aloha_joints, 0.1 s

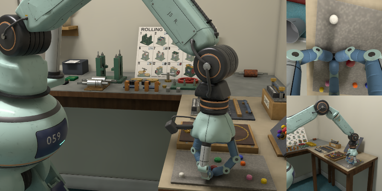R joints 9 45 83 2 43 -94, 548 -96 3, 0 0 -100, 11 99 0, 6, tips 0 -12 132, 9 5 132, -10 5 132. Torso joints 253. Camera 682 -789 367, -38 89 -25, 92 39 -1
[0.163, 0.785, 1.455, 0.034, 0.752, -1.648, 0.04, 0.000, -0.012, 0.132, 0.009, 0.005, 0.132, -0.010, 0.005, 0.132, 0.253]

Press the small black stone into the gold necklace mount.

[0.161, 0.759, 1.465, 0.032, 0.767, -1.653, 0.00, 0.000, -0.009, 0.130, 0.005, 0.003, 0.130, -0.004, 0.002, 0.129, 0.253]
